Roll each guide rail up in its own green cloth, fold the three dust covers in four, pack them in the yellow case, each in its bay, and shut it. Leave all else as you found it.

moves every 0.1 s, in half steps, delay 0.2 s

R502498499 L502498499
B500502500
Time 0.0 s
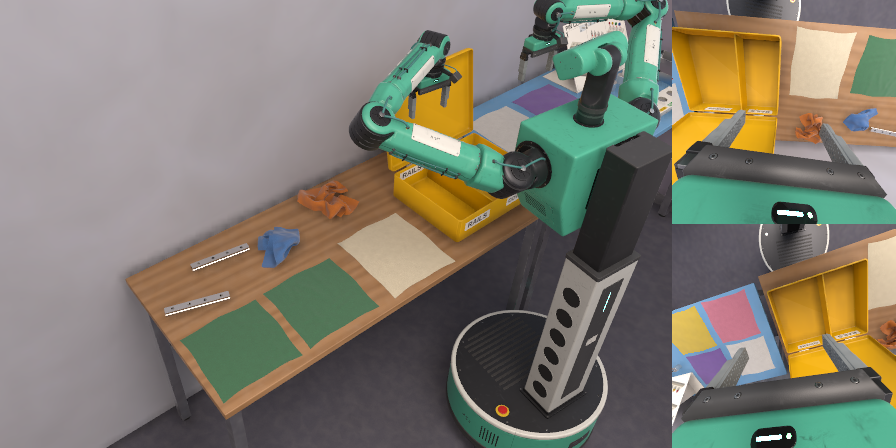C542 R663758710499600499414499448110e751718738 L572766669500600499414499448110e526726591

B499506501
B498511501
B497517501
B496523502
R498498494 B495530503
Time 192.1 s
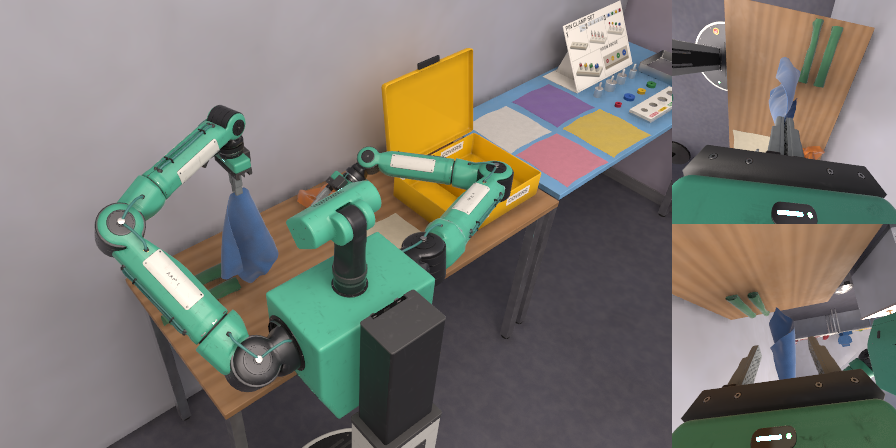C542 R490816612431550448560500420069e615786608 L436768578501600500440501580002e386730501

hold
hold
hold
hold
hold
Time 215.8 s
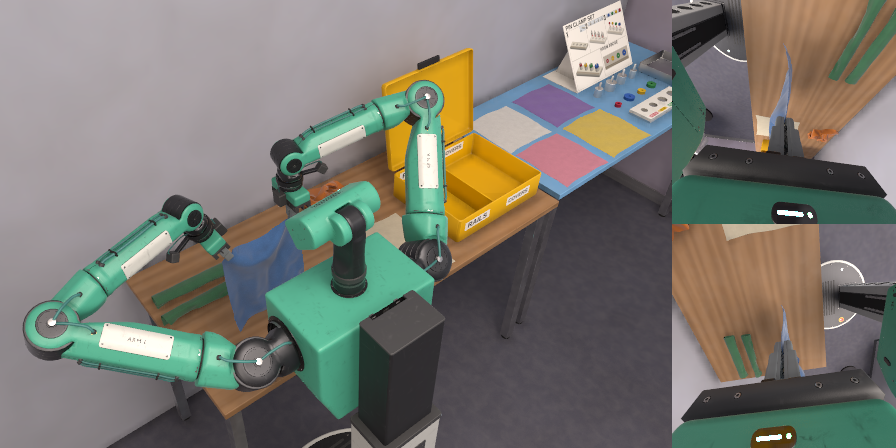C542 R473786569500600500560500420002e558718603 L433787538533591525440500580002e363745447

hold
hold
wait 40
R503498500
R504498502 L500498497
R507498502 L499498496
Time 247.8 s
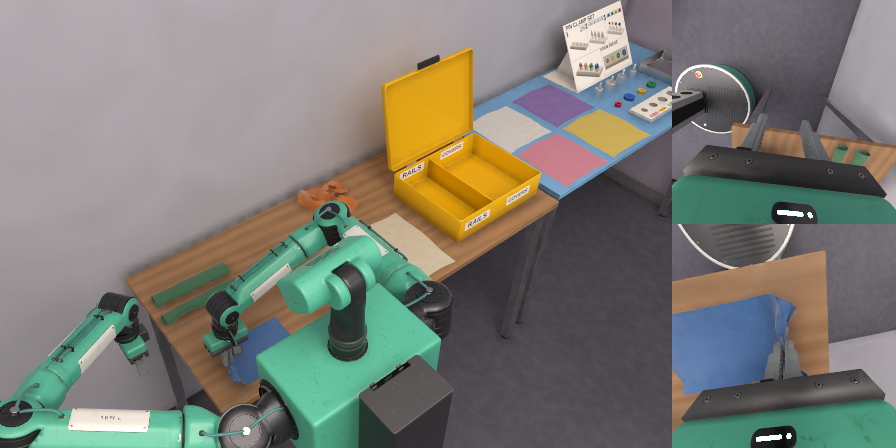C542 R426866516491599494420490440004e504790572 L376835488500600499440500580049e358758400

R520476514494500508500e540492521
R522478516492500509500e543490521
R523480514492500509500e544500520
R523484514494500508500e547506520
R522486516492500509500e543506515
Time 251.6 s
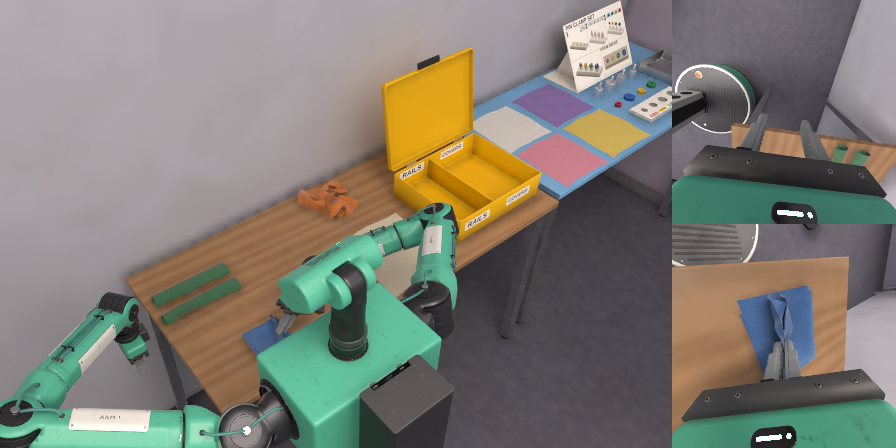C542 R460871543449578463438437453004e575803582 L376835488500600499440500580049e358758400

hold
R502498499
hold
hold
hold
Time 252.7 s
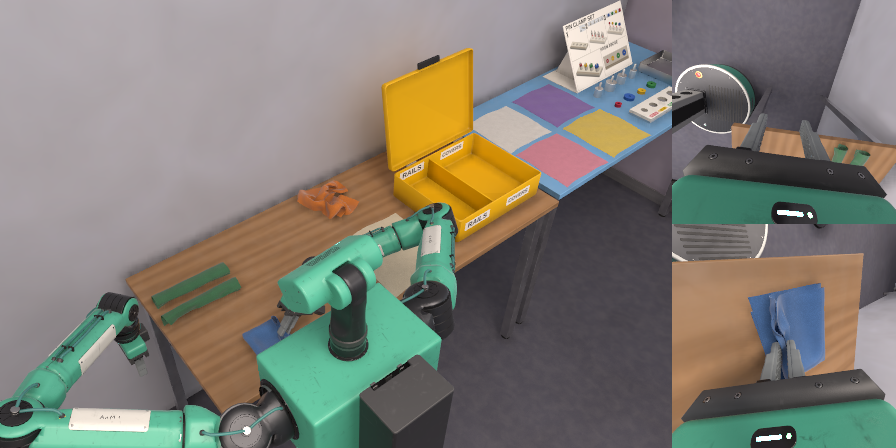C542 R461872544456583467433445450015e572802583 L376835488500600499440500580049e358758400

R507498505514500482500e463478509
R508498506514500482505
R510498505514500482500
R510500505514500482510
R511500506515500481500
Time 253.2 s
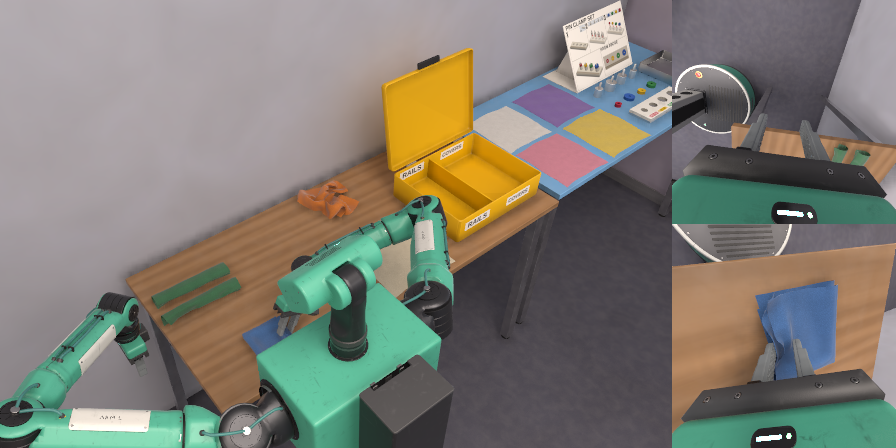C542 R463872546472594479425466443035e564797585 L376835488500600499440500580049e358758400

R512498508516500478509
R515496508516500478500
R514496509517500480500
R511498506511500488500
hold
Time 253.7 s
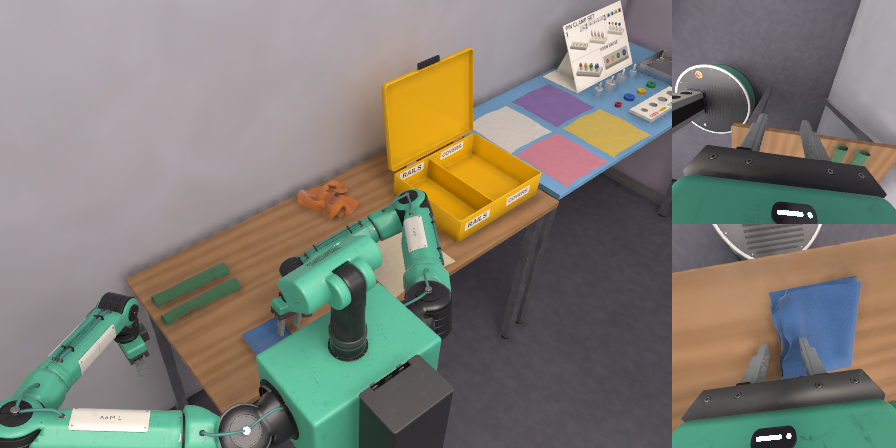C542 R466872548490599492421487440045e554792586 L376835488500600499440500580049e358758400

hold
hold
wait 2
R500500497
hold
hold
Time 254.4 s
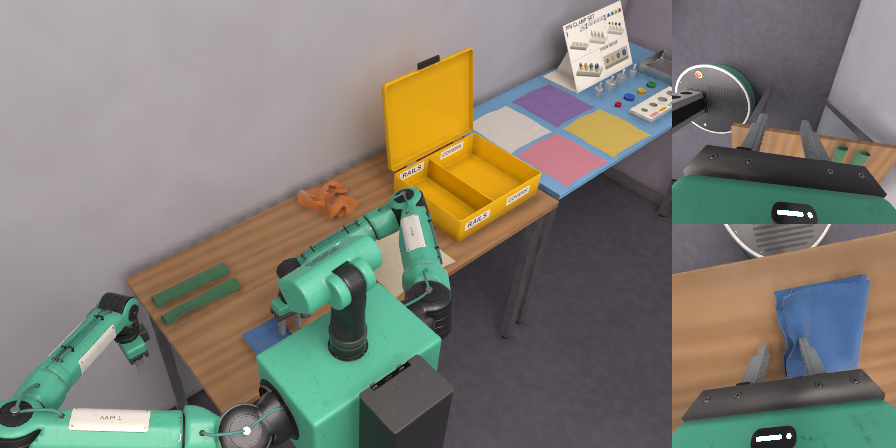C542 R466872548491599494421489440045e553792586 L376835488500600499440500580049e358758400

hold
R505476506503494497504e493478501 L517496528500500500506
R508454512503486495507 L530492556500500500511
R507448517503484495500 L534492566500500500500
R507450520506484495504 L533492564502498499505
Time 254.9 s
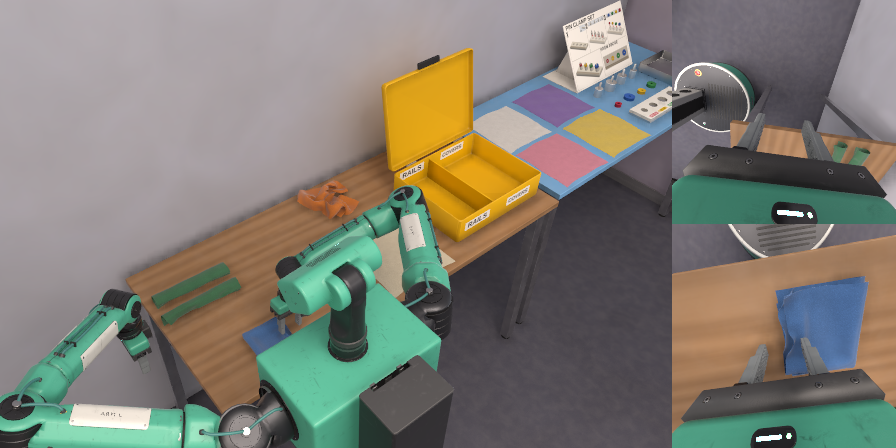C542 R467867549494600495424492436052e553788586 L379834495500600499440500580060e358756407

R504452520506482495500 L533492562e508482573
R504454520503482495504 L530492559501500502505
R504458523503484495500 L529492560
R504462526506484495504 L529494560502500499503
R503468527505476496500 L529494560
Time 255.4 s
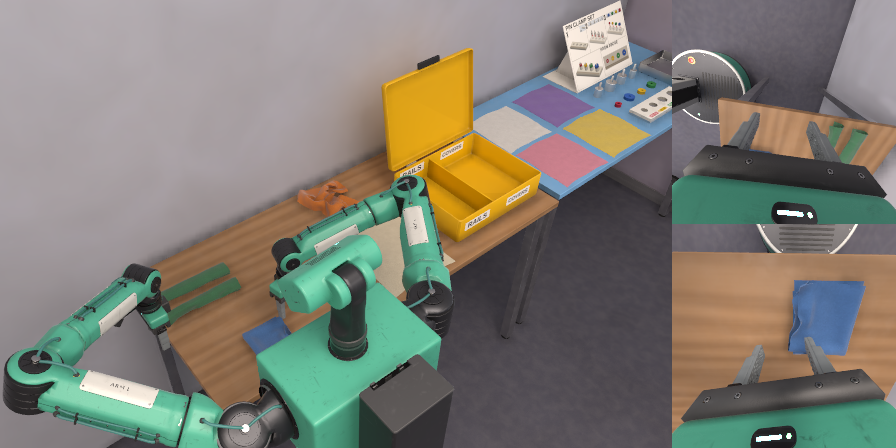C542 R468855555499600498435498424060e554780586 L387832512500600499440500580070e360752427

R500468527502468499504 L529494557502500499503e519494564
R498470528500468500500 L528494556
R498470531500468500504 L526494557501500502503
R498470534500466500500 L526496557
R496472535500466500504e504484499 L525496555500500500503
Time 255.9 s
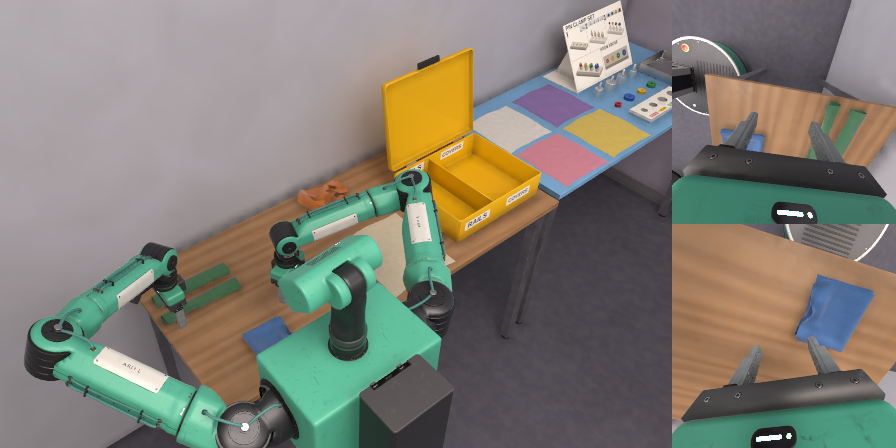C542 R467846564501600500459500409072e556776586 L394831529500600500440500580079e365751444

R493472538500468500500 L525494555
R492472539500468500504 L525494555501500502503e529500557
R492474542500466500500 L525496555e532500557
R493476543500466500504 L526496554502500499503e529508554
R490476546502468499500 L525496553
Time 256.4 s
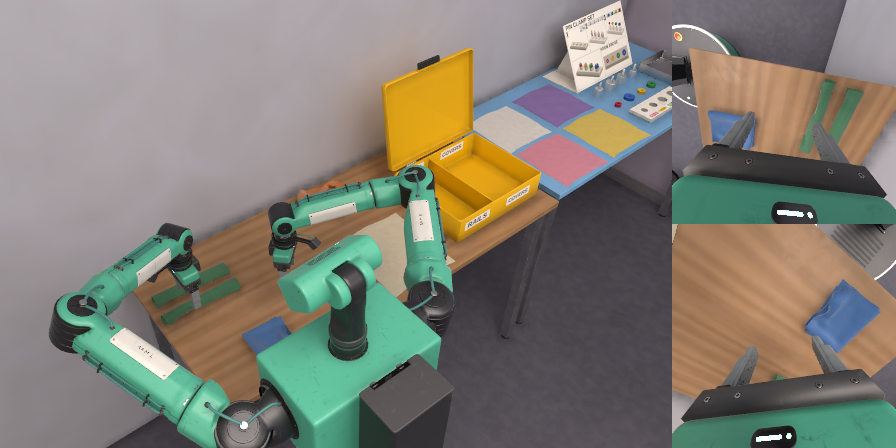C542 R465839575500600499491499400080e557772586 L401831546500600500439500580085e373751460

R487476549503466500504 L522494552500500500503
R487480549500466500500 L519496552
R487480552500466500504 L522496552501500502503
R485482553500466500500 L522496552
R485484556500468500504 L521496551503500500503e539512548
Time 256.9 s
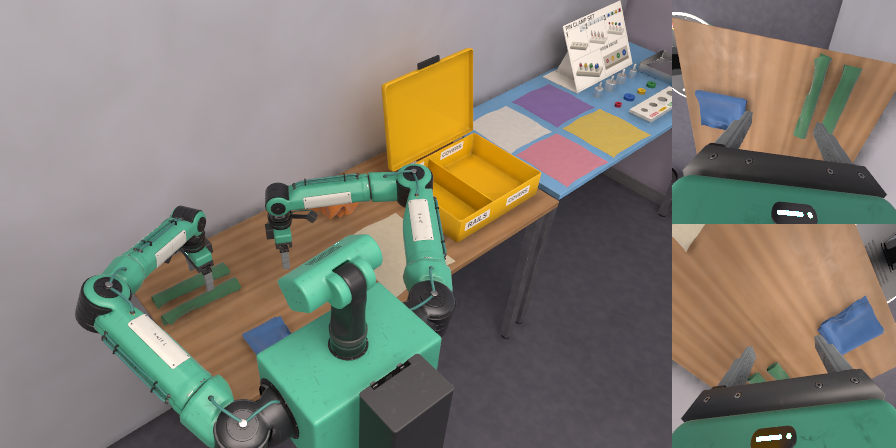C542 R462833589501600499523499403092e554771586 L407830561500600499440501580094e381755474

R484488557503468500500 L520498549e541512547
R482488558503466500504 L520498549500500500503
R481490560500466500500 L520498549
R482494558500470500500 L517498544
R489496533503482500500e472500498 L511498525
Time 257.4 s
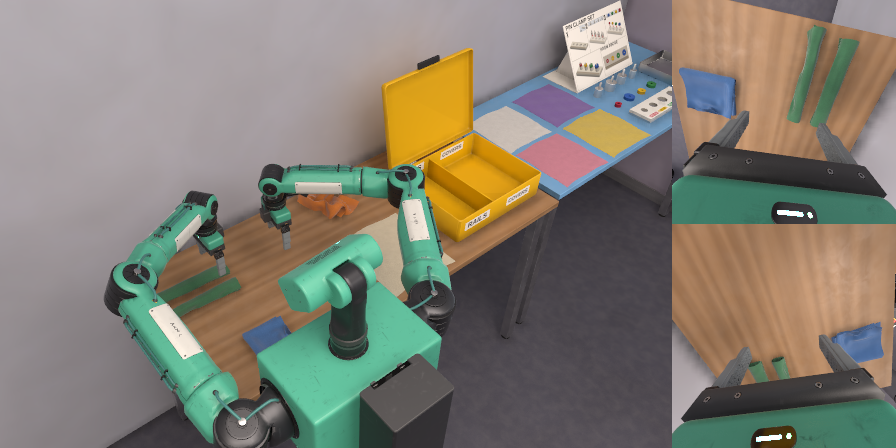C542 R457830606501600499553499415100e548772586 L413830576500600499440501580100e393758486

R498496507503494500500e486496499
L499494496503500500500
R499496496
hold
B501495500
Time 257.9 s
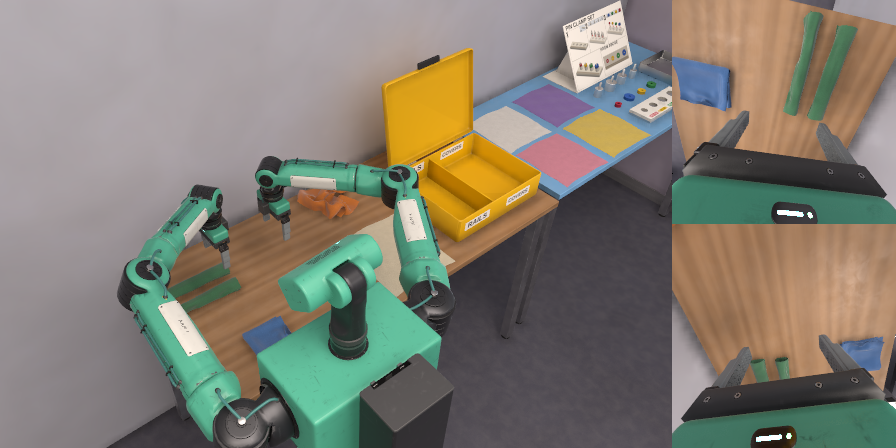C542 R456830611500600500560500420100e545771585 L414829579500600500440500580100e396760489

B504486500
B507476500
B510468500
B513460500
B515452500
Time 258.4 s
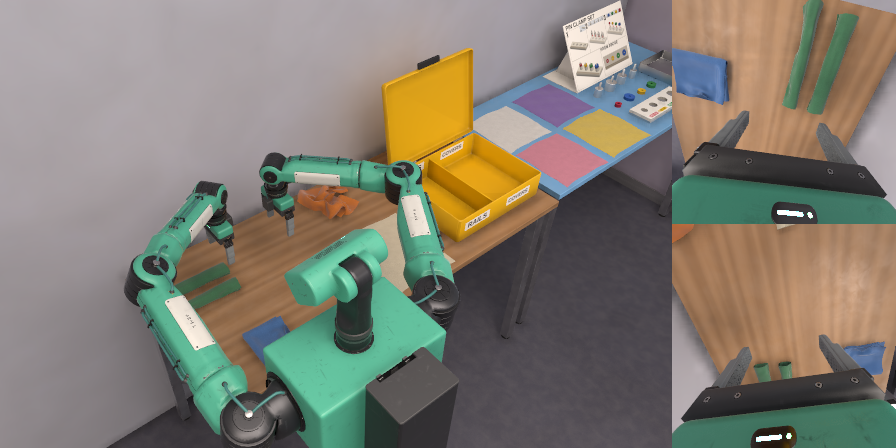C542 R462830619501600500560500420100e551771593 L420830587500600500440500580100e402760497

B516446500
B517442500
B519439500
B519437499
B519436499
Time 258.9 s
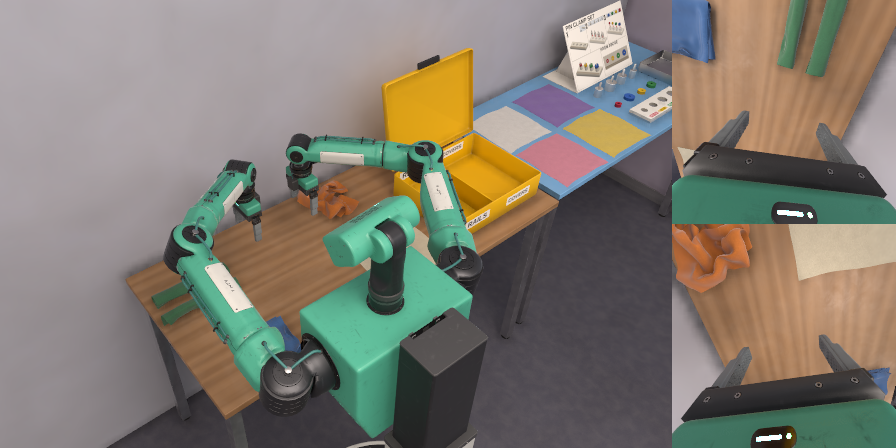C542 R481830645500600500560500420100e570771619 L439829613500600500440500580100e420760522

B519437500
B518441500
L498498494 B516446500
B514453500
B513459500
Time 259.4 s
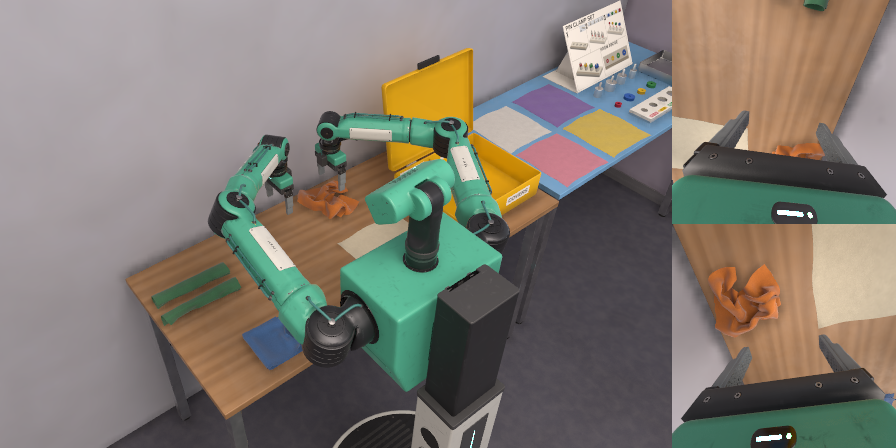C542 R502830674500600500560500420100e591771647 L460830642500600500440500580100e441760551

B510467500
R499498496 B507476499
B505485499
hold
hold
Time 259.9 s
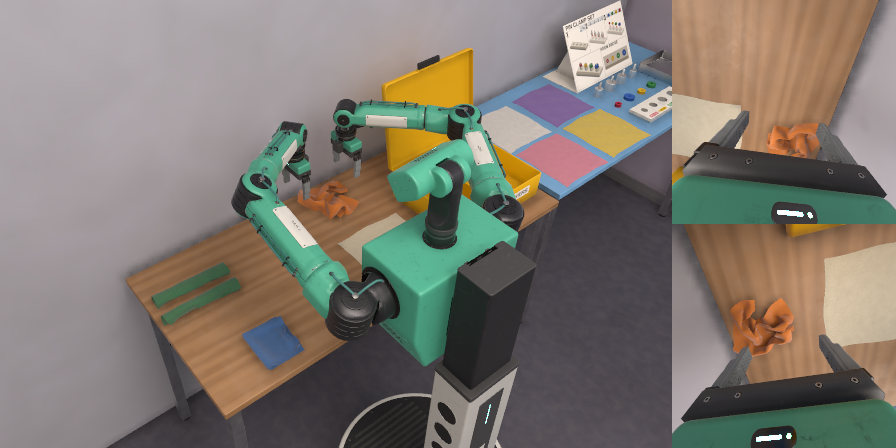C542 R512830687500600500560500420100e601771661 L470830656500600500440500580100e451760565

hold
hold
hold
hold
hold
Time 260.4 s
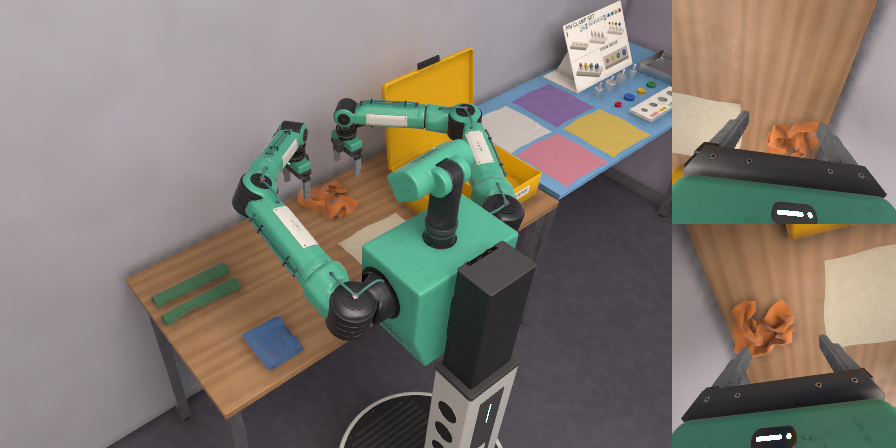C542 R512830687500600500560500420100e601771661 L470830656500600500440500580100e451760565

hold
R500498497500514500495 L499496490505500496497
R503498500500528500490 L501492486508500491500
R503500500500532500500 L500492482508500488500
R502500499501532502495 L497492479506500489496
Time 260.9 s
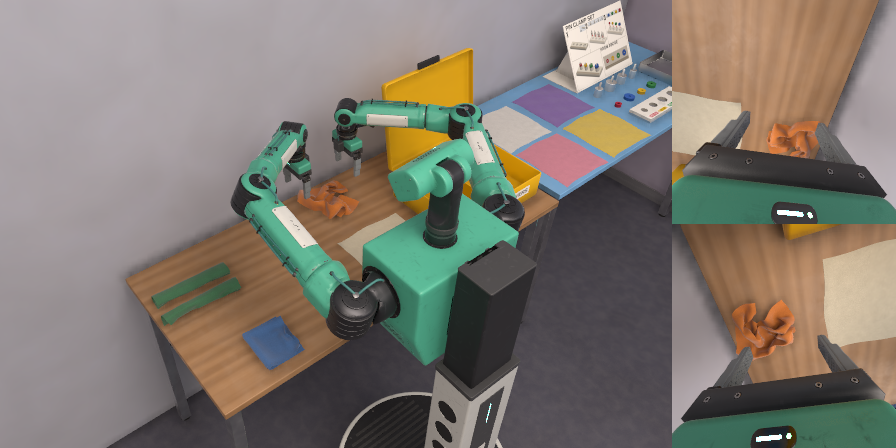C542 R512830687501600500551500414090e601772661 L470829655503600503440500580097e448759563

R502502499501532502500 L499492477508500491500
R503504500500532500495 L499492474509500489497
R503504500500532500500e492500499 L496492471508500488500
R503504500502532499495 L495492470508500488500
R503506500502530499500 L495490470508500491500
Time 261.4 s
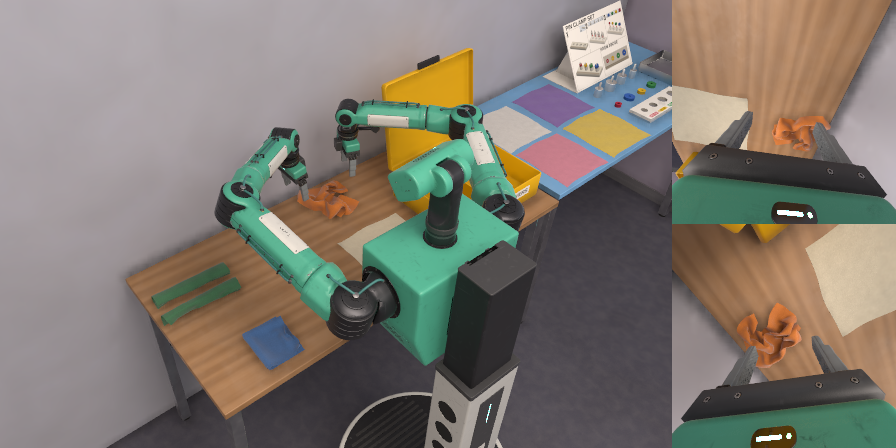C542 R513831688500600500522500402080e602772661 L469828649514599510440500580090e438760553

R503508500500530500495 L493492468508500491495e471502467
R504508502500532500500 L494492466508500488500
R504510502501532502495 L494492463508500488500
R503512500501530502500 L491492463508502491500
R503510500500530500495 L490490461508502491495
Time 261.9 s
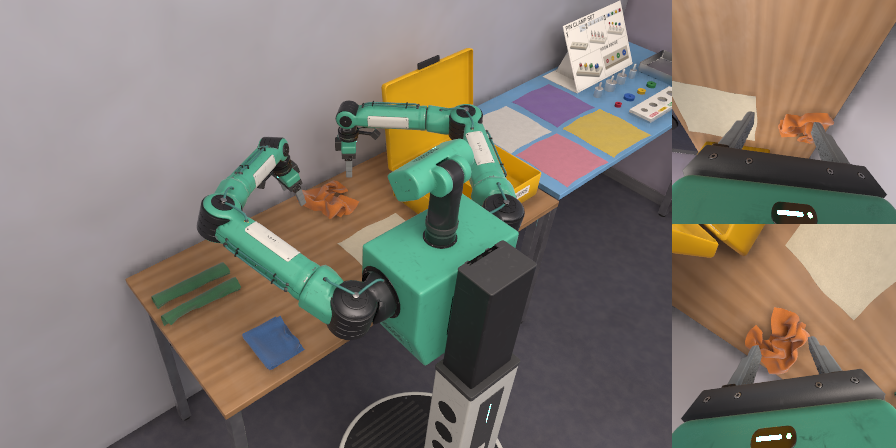C542 R514834689500600500491500400065e602773662 L468826640524595518440500580085e429760541

R503510500500532500500 L491492460508500488500
R504512499500532500495e494502500 L491492457508500488500
R506514500500532500500 L491492457508500491500
R504514502501532502495 L490492455508500491495
R504516502501532502500 L490492455506500489500e478514450
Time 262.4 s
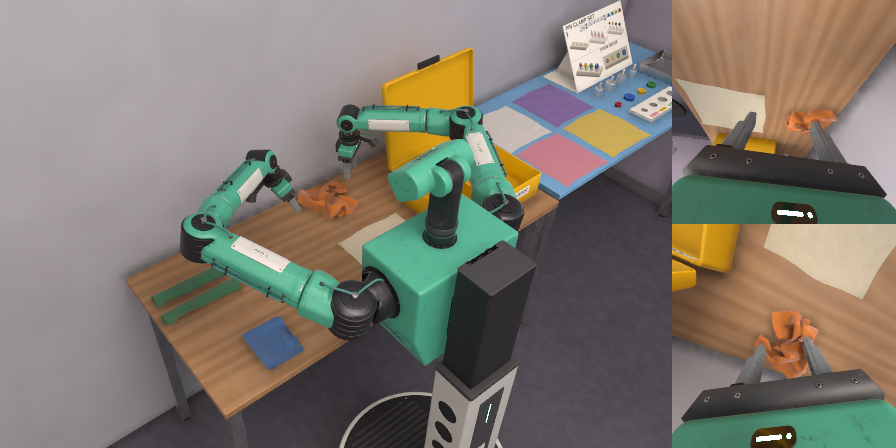C542 R514838690500600500462500408055e603774662 L465824629533591525440499580080e420763527

R506516500500530500495 L490492455506500489500e480512451
R506516500500530500500 L490490455508500488500e481516448
R504516502500532500495 L489490454508500488495
R503518500500532500500 L487490452508502491500
R504520499501532502497 L489492451509502489500
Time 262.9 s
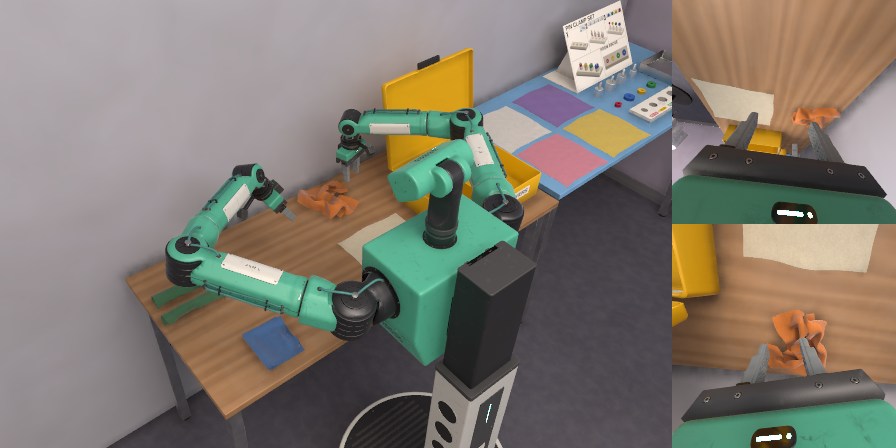C542 R515843691500600500436500424040e603776662 L462822618542585532440500580070e414767510

R506524500501530502500e493510501 L489492451512500484500
R507528502500528500497e494510500 L489488448514500480500
R504534502500528500500e492514499 L485488444516500478500
R506544500500528500497 L484488439517500477500
R507550502500526500500 L483490435517500477500
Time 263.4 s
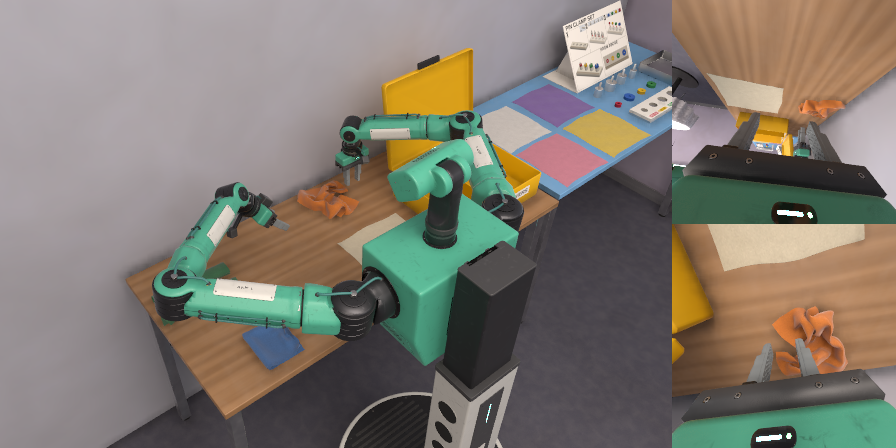C542 R516851691500600500416500445034e603779662 L458819604555573542440500580070e410775489

R507552502501528502497 L482488434517500477500
R507554502501528502500 L482488431517502477500e511526416
R507552502500526500500 L483488432516502478500
R504532502500516500500 L490492458509500486500
hold
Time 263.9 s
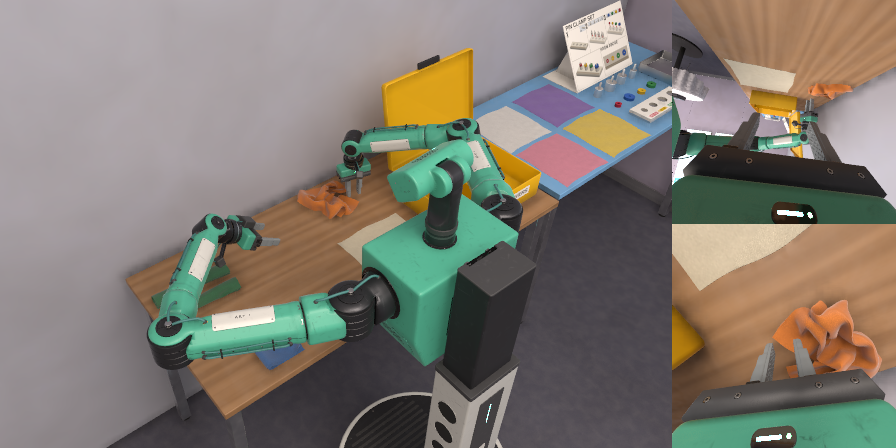C542 R518867692500600500404500471028e602787662 L452816584569550552440500580070e413784464

hold
hold
hold
hold
hold
R503496500
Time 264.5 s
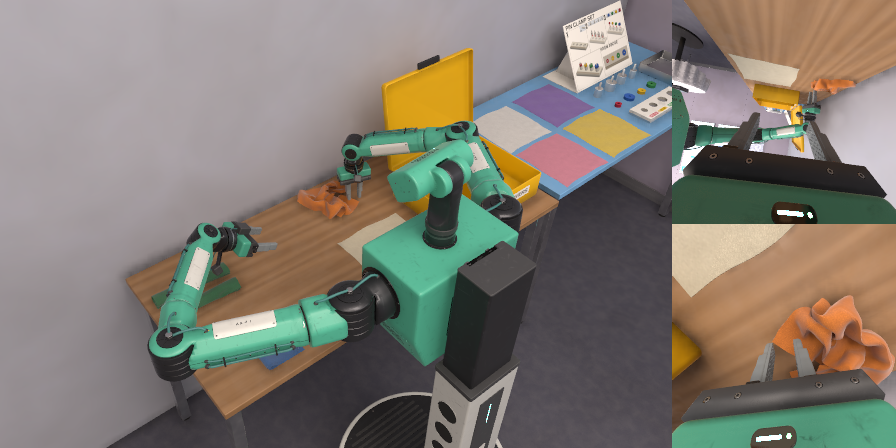C542 R518867692500600500404500471028e602787662 L452816584569550552440500580070e413784462

hold
hold
hold
R504508499
R508518501
R510522502
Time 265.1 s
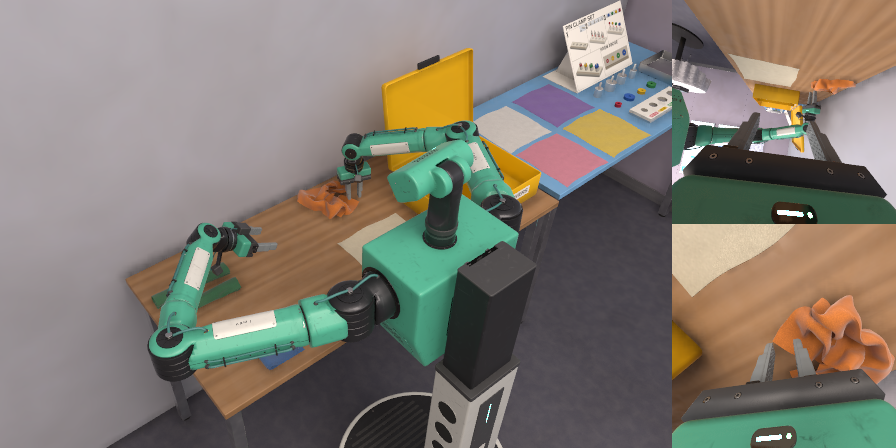C542 R518869693500600500404500471028e602788662 L452816584569550552440500580070e413784462

R508522501
R508520501e492506499
R507518502
R504510502 L502498499
hold
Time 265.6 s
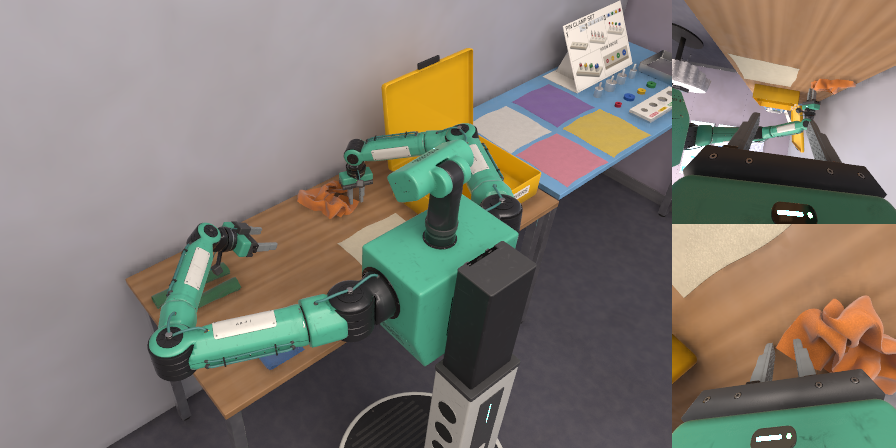C542 R520874693500600500404500471028e602790662 L453816584569550552440500580070e413784462

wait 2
R502498499
R502502499
R502504499
R502504499
R502504499
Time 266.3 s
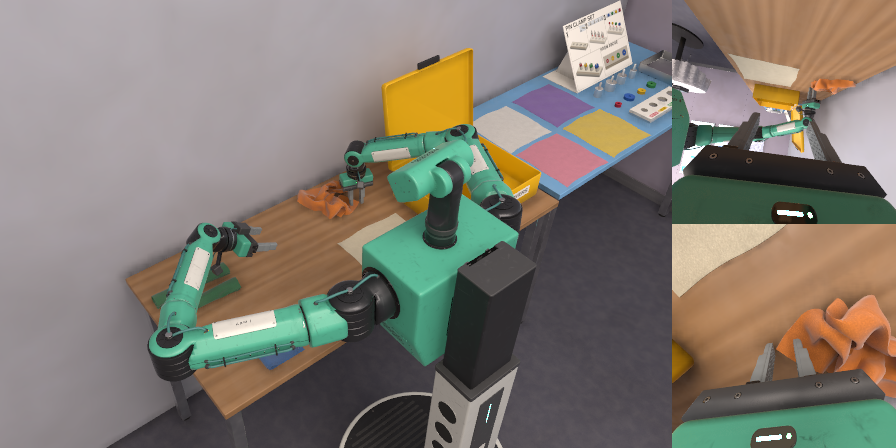C542 R520875693500600500404500471028e602791662 L452816584569550552440500580070e413784462

R502506499
R503508497
R503506497
R502506499500498500495
R500506497500498500496
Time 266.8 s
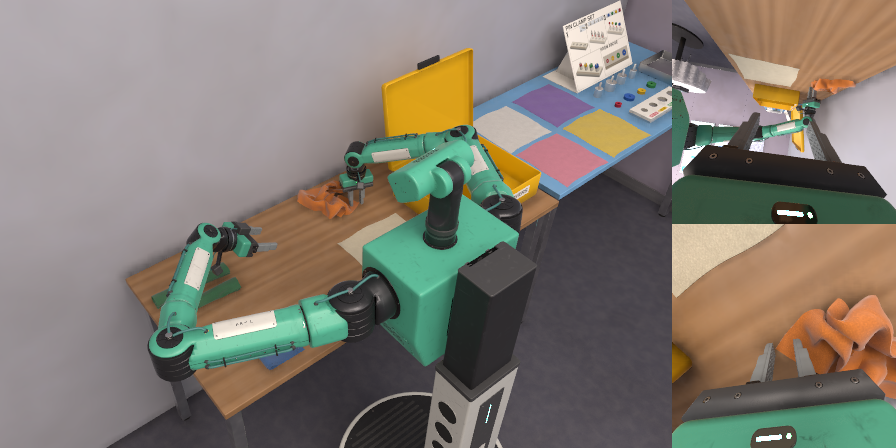C542 R520876694500600500404500471028e602791662 L452816584569550552440500580070e413784462

R500506497500500500493
R499506496
R499506496500500500493
R499506496
R499506496500500500497
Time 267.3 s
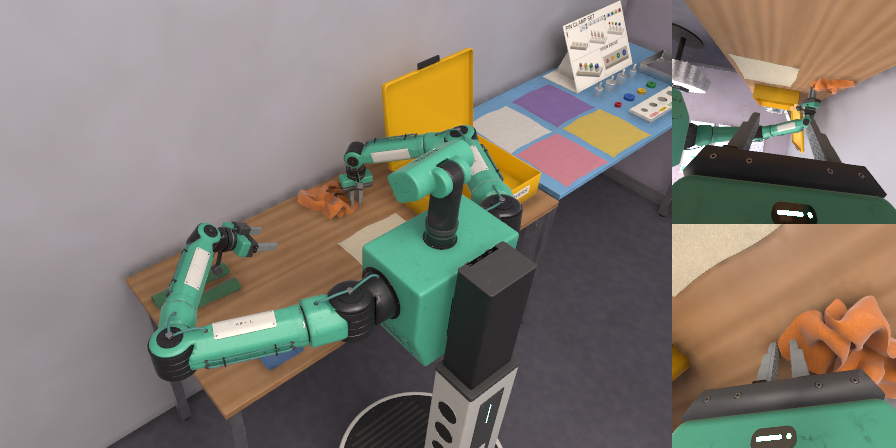C542 R519876693499600500404500471013e602791662 L452816584569550552440500580070e413784462

R497506497
R499506496499500498497
R497504497
R499506496500500500495
R499506496
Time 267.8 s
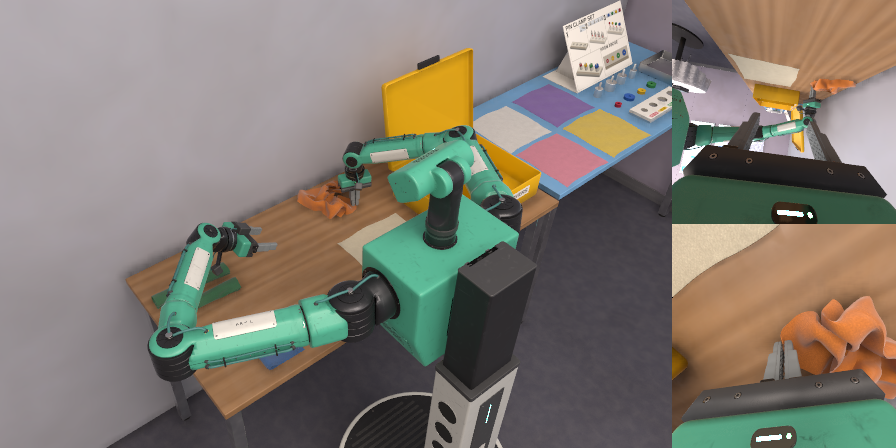C542 R518876693500600500404500471002e601791661 L452816584569550552440500580070e413784462

R499506496
hold
hold
R500504497
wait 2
R502506496
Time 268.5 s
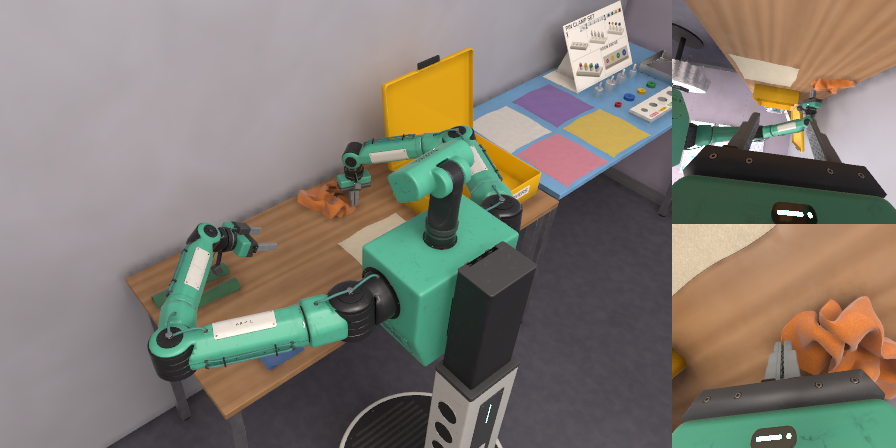C542 R518876693500600500404500471002e600791661 L452816584569550552440500580070e413784462

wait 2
R495482491500494500500
R487458485500488500500
R483444483500486500500
R483442483499486498500
R483442483499486498500
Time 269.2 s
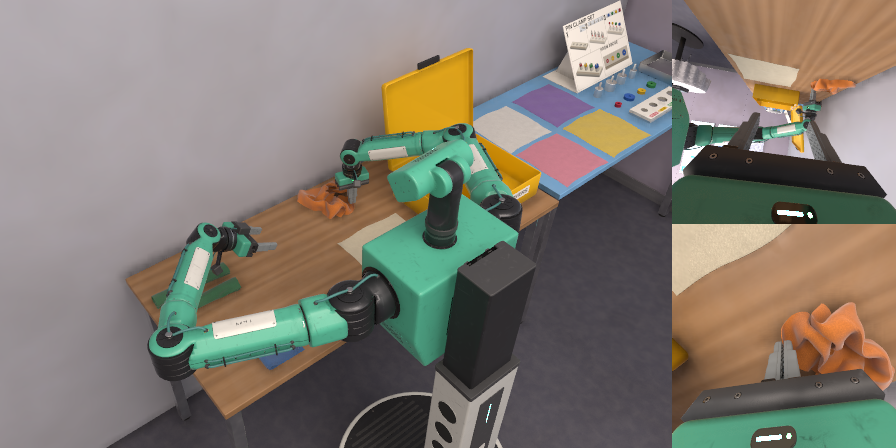C542 R515869691500600501407500464002e600788662 L452816584569550552440500580070e413784462

R482442486500488500500e486470499
R484442485500486500500
R484442482500486500500
R481442482500486500500
R483442483499486498500
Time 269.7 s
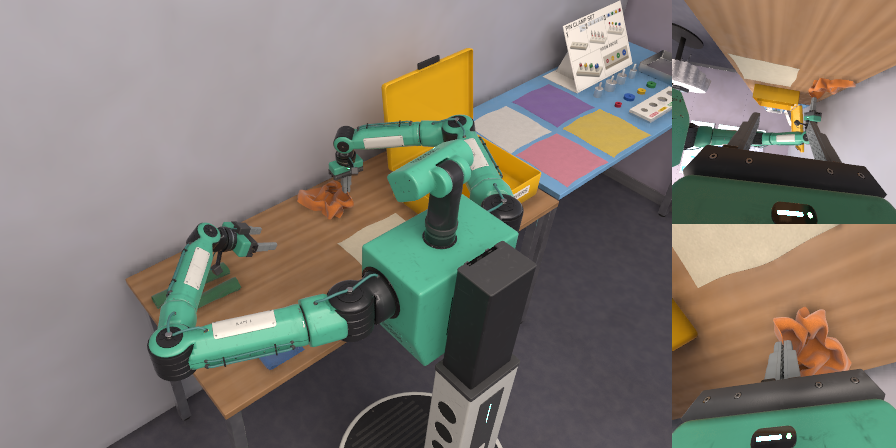C542 R510853686500600500412500452002e598780662 L452816584569550552440500580070e413784462

R481440482499480498500
R480436480500474500500e482470495
R483436478498472501500e482466495
R482432476500472500500
R480430475500472500500
